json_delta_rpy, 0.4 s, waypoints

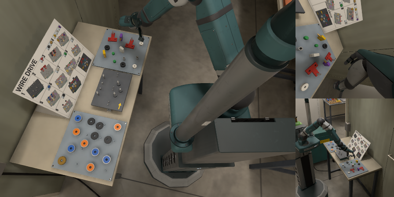R 568 378 1048, 52 -15 -84, 28 96 0, 45, tips 15 6 124, 16 88 125, 6 44 74. Base. Camera -196 330 1827, 39 -5 -92, -2 -100 5

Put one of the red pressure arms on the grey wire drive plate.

{"arm": {"position": {"x": 10.2, "y": 5.9, "z": -130.8}, "rotation": {"roll": -0.3, "pitch": -0.3, "yaw": 0.5}, "thumb": {"thumb_x": 0.1, "thumb_y": -0.4, "thumb_z": 0.0}, "index": {"index_x": 0.0, "index_y": 0.2, "index_z": 0.0}, "middle": {"middle_x": 0.0, "middle_y": 0.0, "middle_z": 0.1}}, "base": {"forward": 0.1, "left": 0.0, "turn_left": 0.0}}
